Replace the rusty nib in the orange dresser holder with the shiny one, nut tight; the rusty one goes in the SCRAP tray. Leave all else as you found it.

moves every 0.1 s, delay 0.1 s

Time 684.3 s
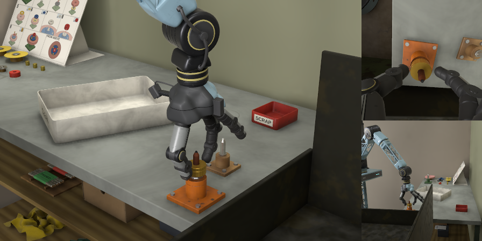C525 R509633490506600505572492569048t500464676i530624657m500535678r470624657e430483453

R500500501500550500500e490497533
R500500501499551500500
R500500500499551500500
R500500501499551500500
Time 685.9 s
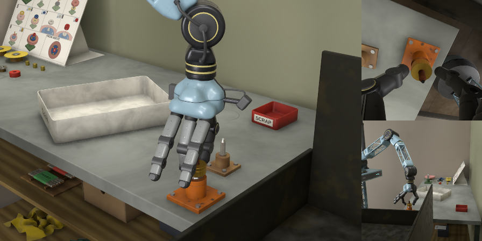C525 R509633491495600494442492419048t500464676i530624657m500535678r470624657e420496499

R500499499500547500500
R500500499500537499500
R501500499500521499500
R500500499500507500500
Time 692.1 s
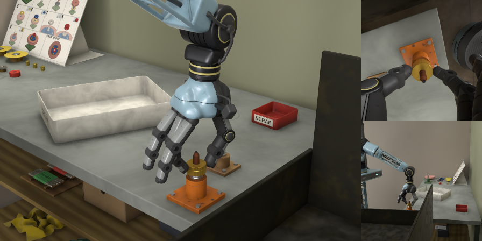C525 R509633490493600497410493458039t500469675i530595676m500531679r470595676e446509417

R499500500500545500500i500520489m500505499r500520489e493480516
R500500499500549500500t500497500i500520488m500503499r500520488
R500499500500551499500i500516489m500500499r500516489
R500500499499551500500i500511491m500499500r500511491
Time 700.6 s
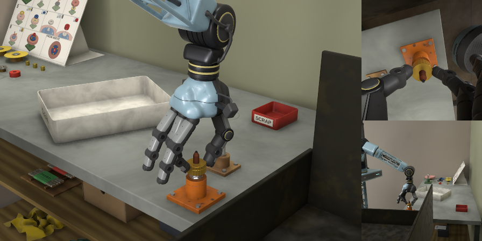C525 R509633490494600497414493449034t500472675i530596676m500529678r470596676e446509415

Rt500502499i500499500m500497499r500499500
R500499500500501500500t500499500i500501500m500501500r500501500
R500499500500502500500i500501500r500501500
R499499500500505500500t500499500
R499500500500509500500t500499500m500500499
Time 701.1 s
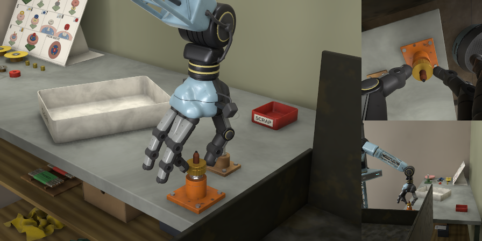C525 R509632490494600497413494452038t500470675i530596676m500531679r470596676e446509416

R499500500500522500500t500496500m500503500
R499501500500535500500t500493500i500513493m500505500r500513493
R499500500500544499500t500494500i500517490m500503500r500519489e493480517
R500500499500547499500t500497500i500516490m500501500r500522486
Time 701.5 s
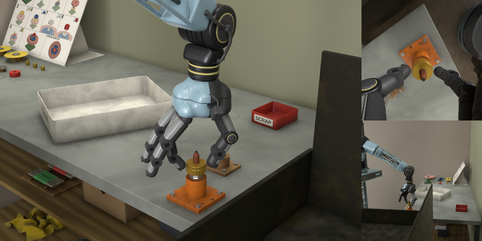C525 R509633490494600500400494493047t500464676i530606670m500535678r470607670e445504419

R500499499499548499500i500515489r500516489
R499500499499549500500i500512491r500510492
R500499500500549500500
R499499500500550500500i500505496r500503497
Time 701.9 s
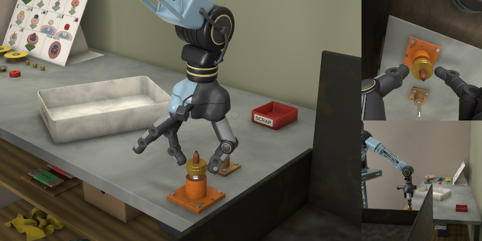C525 R509633490496600503419495558048t500464676i530622659m500535678r470622660e441497426

R500499499500551500500
R499500499500551500500r500504496
R499500500499551500500
R499500500499551500500
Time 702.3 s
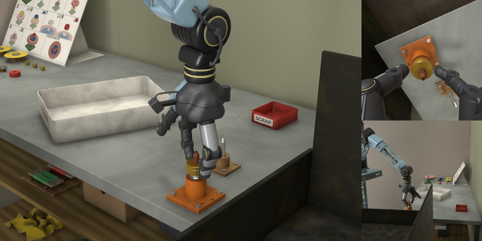C525 R509633490499600504478495597048t500464676i530624657m500535678r470622660e437490435

R500500500500551500500
R499500500500551500500r500503497
R499499500500551500500
R499500501499550500500
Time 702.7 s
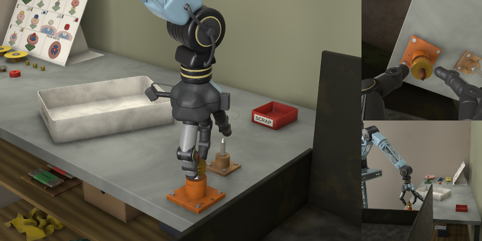C525 R509633490502600504548495587048t500464676i530624657m500535678r470621660e433486446

R500500500499550500500
R499500500499551500500r500503497
R500500500500551500500
R500499501500551500500
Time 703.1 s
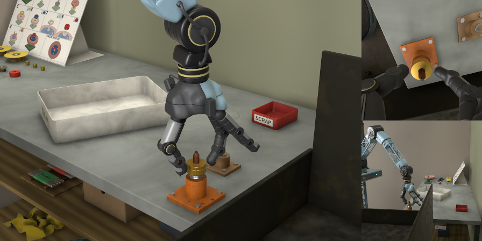C525 R509633490504600502594496534048t500464676i530624657m500535678r470620661e429483458

R500500500499551500500r500503497e492499528
R500500501499552500500
R500500501499553500500r500503497
R500500500499553499500r500503497
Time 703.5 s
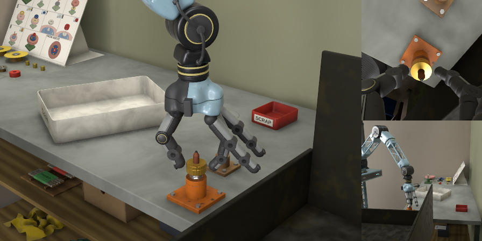C525 R509633490504600498592496461048t500464676i530624657m500535678r470618663e426484470

R500500500499553499500r500503497
R500500500499553500500r500503497
R500500500500553500500
R500500500500553500500r500505496
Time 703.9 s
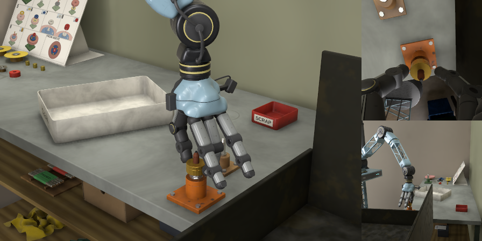C525 R509633490501600496541496409048t500464676i530624657m500535678r470616665e423486482

R500499500499553500500r500506495
R500500500499554500500r500506495
R501501500499554500500r500505496
R501500499499553499500r500505496
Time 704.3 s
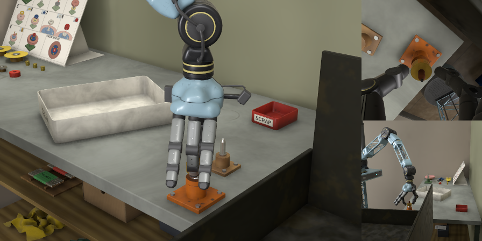C525 R509632490498600496466496406048t500464676i530624657m500535678r470620661e421491492

R500500499499553500500r500504496
R500500500500551500500
R500500500500547500500r500503497
R500500499500537500500r500503497
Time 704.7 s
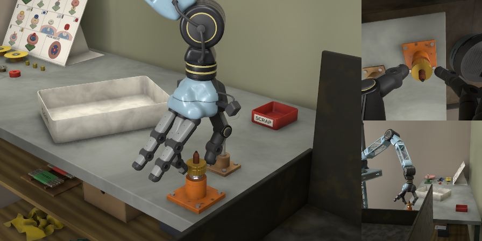C525 R509632490496600498413496452048t500464676i530624657m500535678r470621660e419495499

R500500500500521500500
hold
Rr500503497
hold
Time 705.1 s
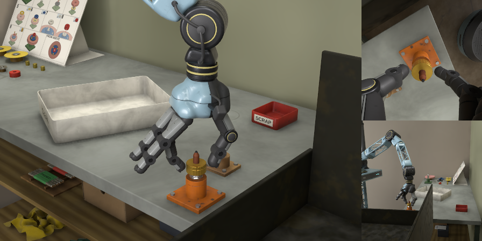C525 R509633490496600499405496469048t500464676i530624657m500535678r470620661e419497501

Rm500499500r500505496
Rt500504500m500495500
Rm500495500
R500500500499499500500t500504500m500495500
R500500500499498500500t500504500m500495500
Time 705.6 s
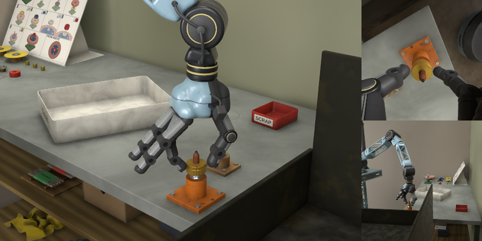C525 R509633490496600499405495468041t500466675i530624657m500531678r470623659e419497501

R500500500500496500500t500504501m500499500
R500500500501494500500t500501501
R500500500500483500500t500504499i500499501m500490497r500501499
R500500500500469500500t500511496i500493506m500478493r500497502
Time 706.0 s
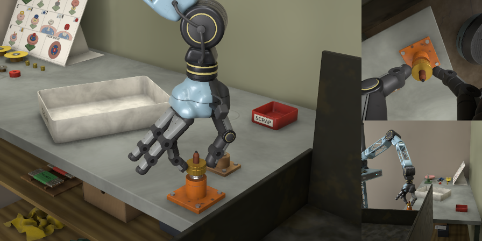C525 R509633490496600499408495462038t500469676i530624657m500530679r470623659e419496500

R500500500500457500500t500518493m500470488r500494505
R500499500501450500500i500492506m500471489r500492506
R500499500500447500500t500519494i500492506m500470489r500494504
R500499500500446500500i500492506r500496503
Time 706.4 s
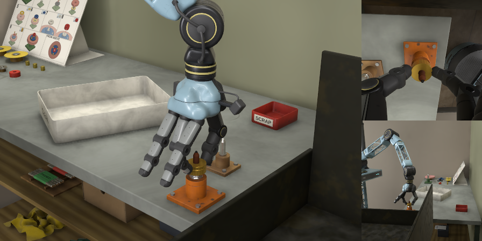C525 R509633490497600496447496415034t500470675i530616664m500527678r470612668e420492494

R499499499500447500500i500492505m500471489r500499500e505487474
R499499499501447500500i500492505r500501499
R499499499501447501500i500492505
R499499499500446501500i500492505r500495503
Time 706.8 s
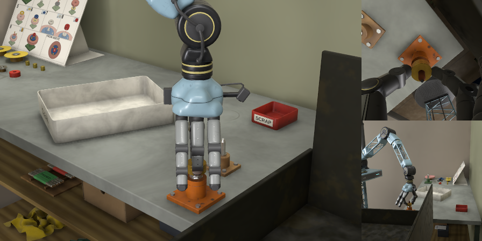C525 R509633490501600496520496402034t500470676i530606671m500527678r470608670e422487483

R499499499500446500500
R499499499501446500500
R499499498501447500500i500498501r500497502
R500499498500447501500
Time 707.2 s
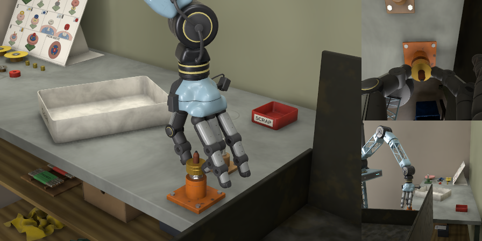C525 R509633491504600497582495443034t500470676i530600675m500527678r470603673e425484472

R500499498500447500500
R500499498501447500500i500499500r500500499
R500499498501448500500
R500499498500449501500i500499500r500499500
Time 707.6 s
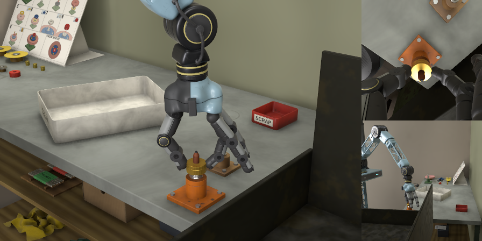C525 R509632490505600501599495515034t500470676i530598675m500527678r470601674e428483460

R500500499500449501500i500497501r500495502
R501500498500449501500
R501500498501449500500r500495502
R501500499501449500500
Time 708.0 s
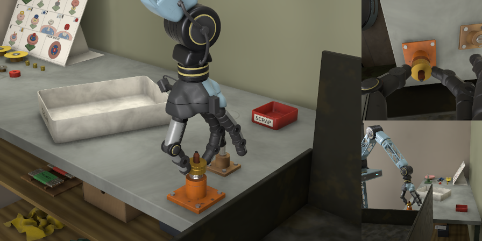C525 R509632490503600503564496577034t500470676i530595676m500527678r470597675e432485448

R501500499501449500500
R501500499500449500500
R501500499500449500500
R501500499500449500500
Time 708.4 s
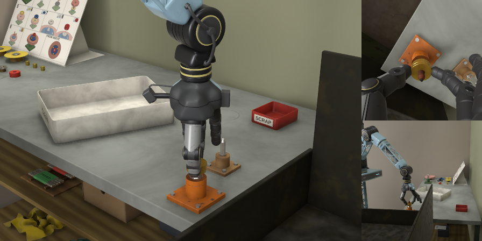C525 R509632490501600504497496600034t500470676i530595676m500527678r470595676e436489437

R501500499500449501500e511516473
R501499499500450500500
R501499500500450500500
R500499500500449500500
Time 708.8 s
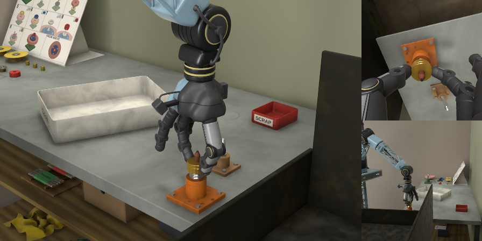C525 R509632490497600503432496573034t500470676i530595676m500527678r470595676e440495428

R501499500500449500500
R501500500500449500500
R500499500500450500500
R500499501500451500500e508521479
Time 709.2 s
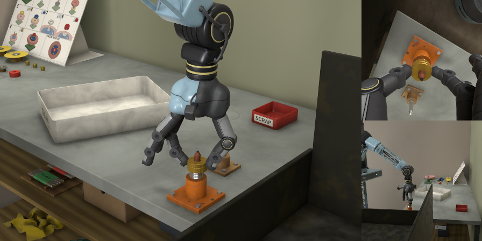C525 R509632490496600500401496509034t500470676i530595676m500527678r470595676e443501422

R500499501500455500500e509525475
R500500500500461500500
R500499500500476500500
R499499501
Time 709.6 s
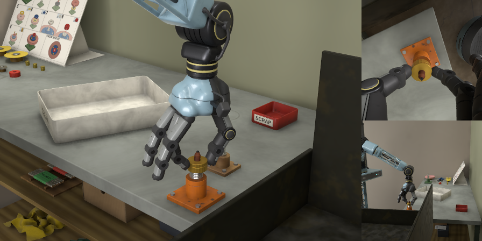C525 R509632490496600498413496451034t500470676i530595676m500527678r470595676e446508415

hold
hold
R500491500
R500482500
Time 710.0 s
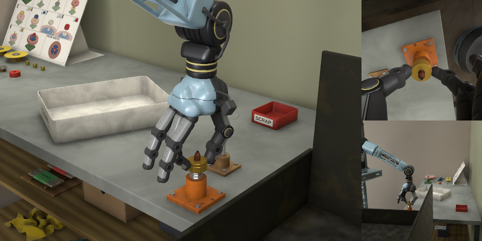C525 R509632490496600498414496449034t500470676i530595676m500527678r470595676e445507414

R500475500
R499473500
R500471500e492488496
R498470501500501500500
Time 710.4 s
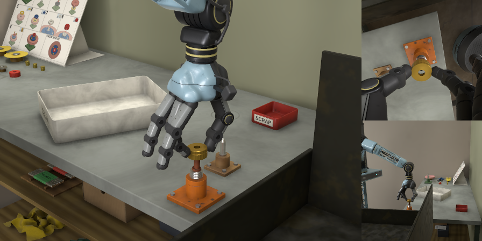C525 R509622490497600498414496449034t500470676i530595676m500527678r470595676e442502414

R494479504500502500500
R488493508500503501500
R481512512500503501500
R475526516500504500500
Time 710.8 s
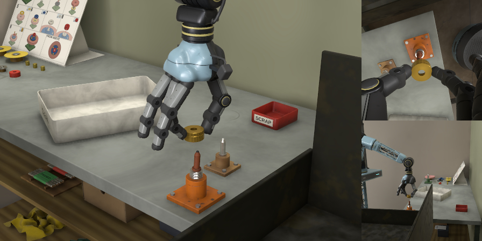C525 R506615492496600498413496452034t500470676i530595676m500527678r470595676e440498414

R469536519500505500500
R467539520500505500500
R469541519501505500500e508510514
R472542517501504500500e510513514
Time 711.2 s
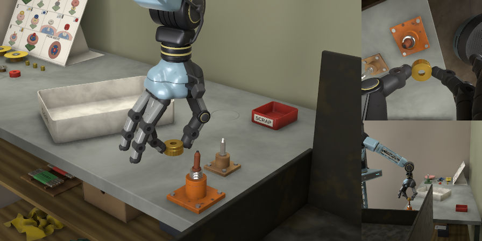C525 R494630499496600498410496458034t500470676i530595676m500527678r470595676e443501420

R480540512500503500500e510516513
R488535508500501500500e510517511
R494525503
R498515501
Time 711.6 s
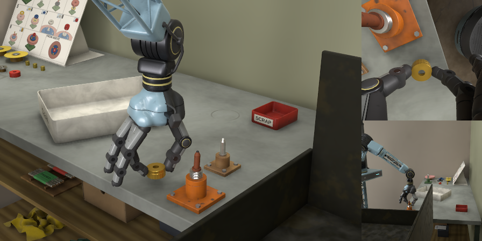C525 R487646504496600498408496461034t500470676i530595676m500527678r470595676e447507425

R500507500t500519493m500472490
hold
hold
hold
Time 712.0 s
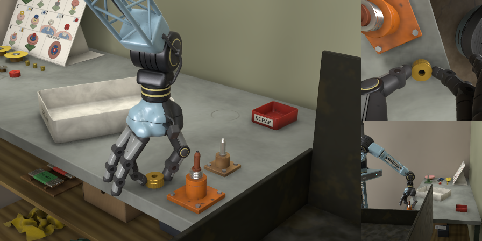C525 R486649504496600499408496461034t500471675i530595676m500528678r470595676e447508425

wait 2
R500500500
R500501500
R500502500
R499503500
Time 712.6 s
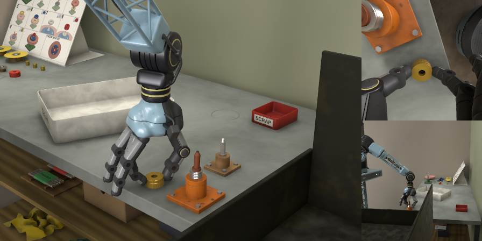C525 R487649504496600499408496461034t500471675i530595676m500528678r470595676e447508425

R500499500
hold
hold
R499500500
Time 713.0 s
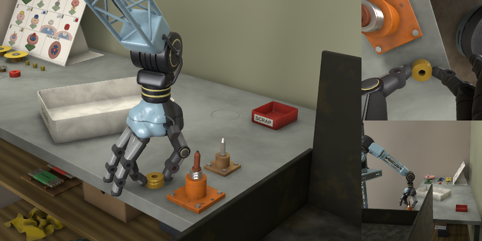C525 R487649504496600499408496461034t500471675i530595676m500528678r470595676e447508425

hold
hold
Rt500518494m500472490
R500500500500501500500t500509497m500486496
Rt500499500m500499500
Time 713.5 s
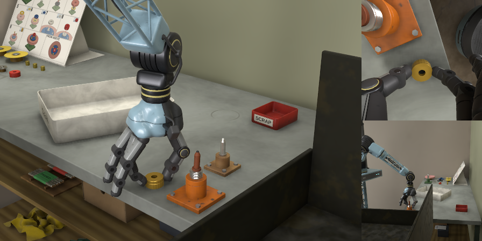C525 R486649504496600499408496461034t500471675i530595676m500528678r470595676e447508425

R500500500500502500500m500501500
hold
R500499500500502500500t500500499m500501500
R499498500t500499500m500501500
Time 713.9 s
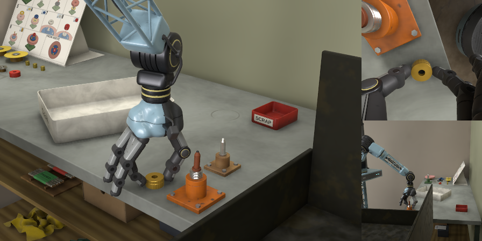C525 R487649504496600499407496463038t500468676i530595676m500530679r470595676e447508426

R499491500t500495500i500504498m500506500r500504498
R500483500500502499500t500492500i500516492m500507499r500515492
R500472499501507498500t500493500i500517491m500505499r500520488
R500466499502514497500t500498500i500516490r500519488
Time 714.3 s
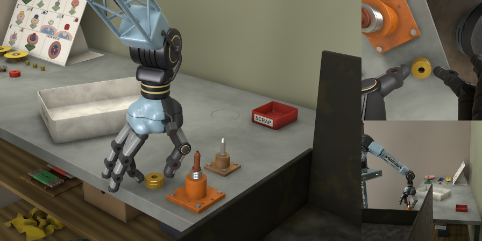C525 R486645504497600499406497466049t500463676i530605671m500535678r470605671e445503425

R501462498505524496500i500512491m500500501r500513491
R502462497506531495500i500511491m500499500r500509493
R506464493507533495500i500508493m500499500r500506495e473462492
R510467491508532495500e474467491
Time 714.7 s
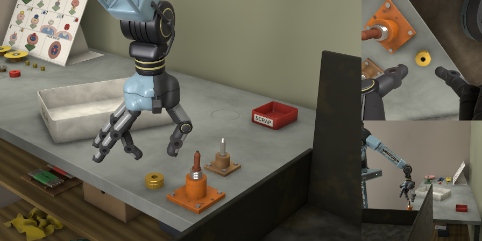C525 R487630503504600505400504500051t500462675i530621660m500536678r470622660e435487423

R515475487509531496500i500503498e478474490
R519481483509529497500e483480491
R524490479510530498500e488487490
R527496477511531498500e491492490
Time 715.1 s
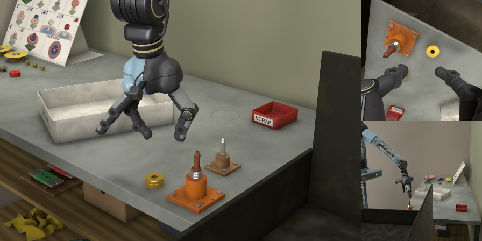C525 R494620498514598514410507543050t500462675i530625657m500536678r470624657e427478419

R527501477512531498500
R525502479511528499500
R518505484509521499500
R511508490506514499500
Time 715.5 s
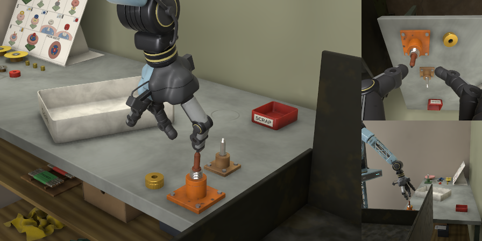C525 R505620489523595521436498577050t500462675i530625657m500536678r470624657e426478416

R504506497504507499500
hold
R500500500500500500500
hold
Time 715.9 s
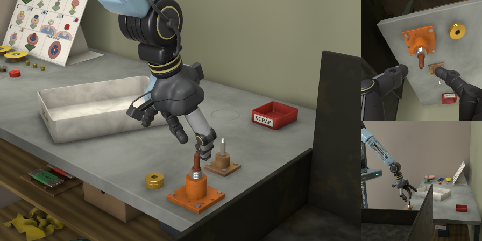C525 R507622488526594524443495582050t500462675i530625657m500536678r470624657e426478416

hold
R500504501t500503500m500497500
R500509501t500504500m500495500
R501513502t500504500m500495500
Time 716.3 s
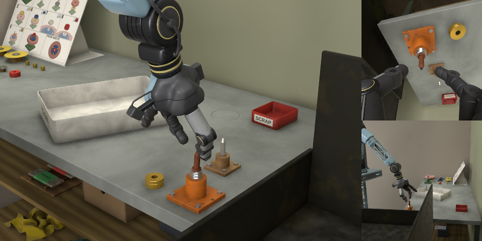C525 R507623488525594523443495582048t500463676i530625657m500534678r470624657e427479417

R502513501t500504500m500495500
R501511501t500504500m500495500
R501510502t500504500m500495500
R500507501t500504500m500495500
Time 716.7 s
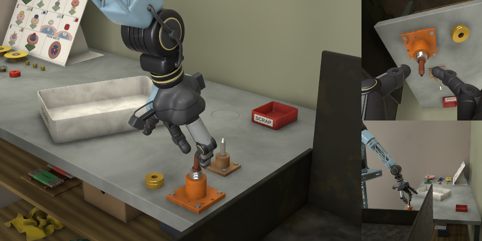C525 R507628489525594523443495582037t500468675i530625657m500528678r470624657e429481419

R500503500t500504500m500495500
Rt500504500m500495500
R500499500t500504500m500495500
Rt500504500m500495500
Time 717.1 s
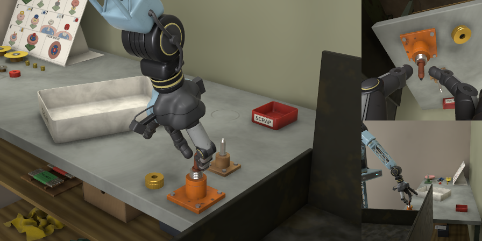C525 R507629489525594523443495582026t500472675i530625657m500522678r470624657e430482420

Rt500504500m500495500
Rt500504500m500495500
Rt500504500m500495500
Rt500504500m500495500
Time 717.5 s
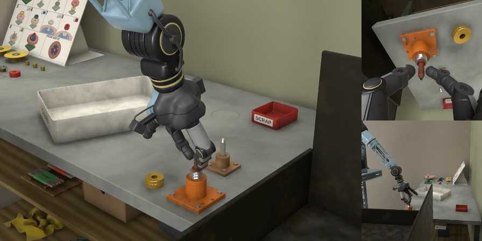C525 R507629489525594523443495582016t500477675i530625657m500516678r470624657e430482420

Rt500504500m500495500
Rt500504501m500499500
Rt500504501
Rt500504500
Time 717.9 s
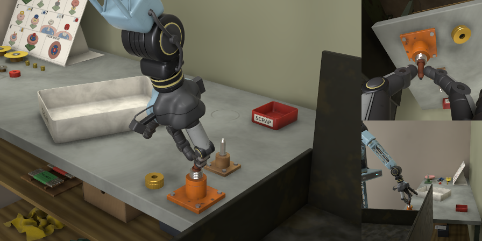C525 R507629489525594523443495582009t500481676i530625657m500513679r470624657e430482420

Rt500506500
Rt500503498i500499501m500493497r500499501
Rt500505497i500494505m500488495r500494505
Ri500493506r500493506
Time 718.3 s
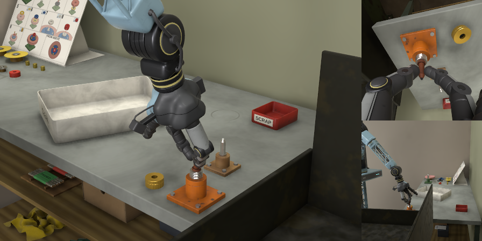C525 R507629489525594523443495582006t500484676i530624658m500514678r470624658e430482419

Rt500505498i500493506m500489496r500492506
Rt500506498i500492506m500489496r500492506
Ri500492506r500492506
Ri500492506m500489496r500492505
